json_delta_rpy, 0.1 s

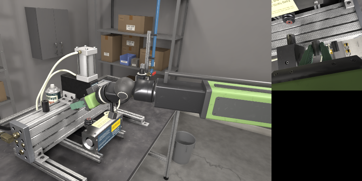R 894 174 214, 87 0 -49, 0 100 0, 25. Camera 392 679 574, 40 -83 -39, -89 -45 6

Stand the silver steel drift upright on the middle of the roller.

{"arm": {"position": {"x": 0.0, "y": 0.0, "z": -6.6}, "grip": 0.12}}
